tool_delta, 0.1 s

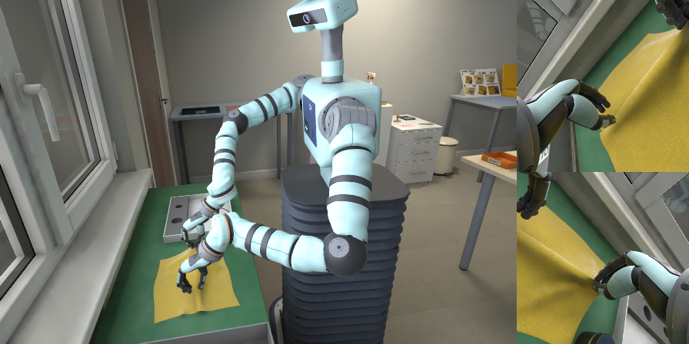R -219 585 796, -3 100 0, -98 -3 -18, 0, tips 13 35 103, 17 46 104, 3 47 104. L -190 601 634, 0 100 -1, 98 1 18, 15, tips 12 -26 105, 18 -53 105, 3 -53 106. Base. Camera 643, -1 40 92, 100 3 0

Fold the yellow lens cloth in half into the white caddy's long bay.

R500500498t501507497i500493497m500498500 L507500505500500500504t500504500i500496500m500496500 B500500500
